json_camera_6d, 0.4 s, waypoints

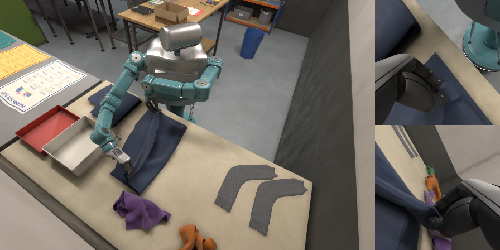R -283 232 838, 15 92 36, 81 10 -58, 1, tips 16 43 122, 22 59 126, 5 58 126. L -194 -90 1109, 43 74 52, 77 0 -63, 0, tips 17 -43 122, 20 -57 125, 4 -54 124. Base. Camera 1684, 7 -61 -79
{"right": {"position": [-0.283, 0.232, 0.838], "rotation": [0.569, -0.375, 0.732, 0.810, 0.098, -0.579], "gripper": 0.001, "thumb": [0.016, 0.043, 0.122], "index": [0.022, 0.059, 0.126], "middle": [0.005, 0.058, 0.126]}, "left": {"position": [-0.194, -0.090, 1.109], "rotation": [0.465, -0.677, 0.571, 0.773, -0.005, -0.635], "gripper": 0.000, "thumb": [0.017, -0.043, 0.122], "index": [0.020, -0.057, 0.125], "middle": [0.004, -0.054, 0.124]}, "base": [0.000, 0.000, 0.000]}

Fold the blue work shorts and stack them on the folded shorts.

{"right": {"position": [-0.284, 0.232, 0.839], "rotation": [0.569, -0.375, 0.732, 0.809, 0.098, -0.579], "gripper": 0.000, "thumb": [0.020, 0.075, 0.104], "index": [0.019, 0.032, 0.112], "middle": [0.005, 0.044, 0.118]}, "left": {"position": [-0.205, -0.098, 1.117], "rotation": [0.465, -0.676, 0.571, 0.772, -0.005, -0.635], "gripper": 0.000, "thumb": [0.021, -0.076, 0.103], "index": [0.020, -0.032, 0.113], "middle": [0.005, -0.044, 0.118]}, "base": [0.000, 0.000, 0.000]}
